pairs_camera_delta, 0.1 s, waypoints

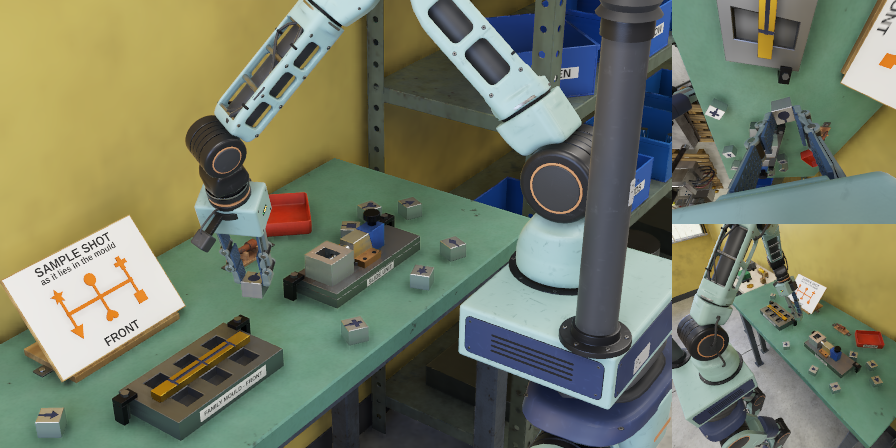R -132 74 1708, 12 65 75, -97 -8 22, 33. Base. Camera 987, -3 -88 -47

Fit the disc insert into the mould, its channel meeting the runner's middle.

position x=-17 y=+7 z=-17 rotation rx=+1.0 ry=+14.7 rz=+8.0 grip=-11 | base forward=+0 left=+0 turn_left=+0.0
